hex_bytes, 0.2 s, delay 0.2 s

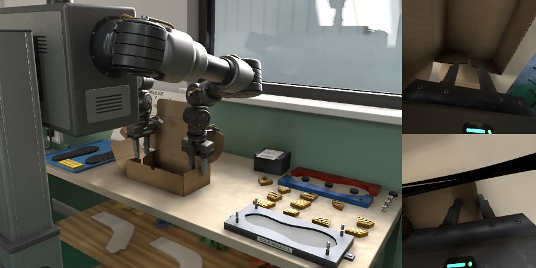R -5 481 1275, 4 98 17, 80 7 -59, 41. L -229 463 1410, 1 100 1, -61 1 -79, 43. Base. Camera 1346, 0 26 97, 100 -1 0

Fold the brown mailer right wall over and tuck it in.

7F98088A37DD9AA802C40800800800800800800975800800800
